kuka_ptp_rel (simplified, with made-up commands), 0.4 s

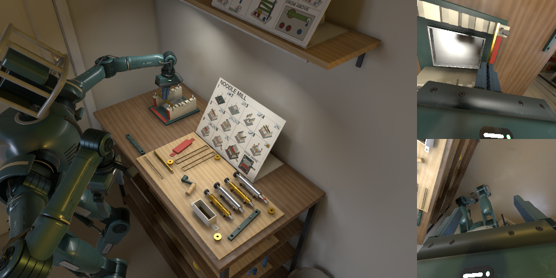R joints 128 70 -90 129 -56 109 -100, 281 -266 1114, -1 0 -100, -26 -97 0, 110. L joints 77 69 -77 62 -89 102 -67, 431 543 907, -20 -12 -97, -85 -48 23, 3. Torso joints 364. Base. Camera 481 -900 1854, 9 75 -65, 99 -12 0

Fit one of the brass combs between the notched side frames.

R: PTP_REL {A1 0.00, A2 0.05, A3 0.00, A4 0.02, A5 0.00, A6 0.01, A7 -0.02}
L: PTP_REL {A1 0.03, A2 0.03, A3 0.14, A4 0.04, A5 -0.29, A6 -0.63, A7 -0.19}
L: GRIP(0.0)
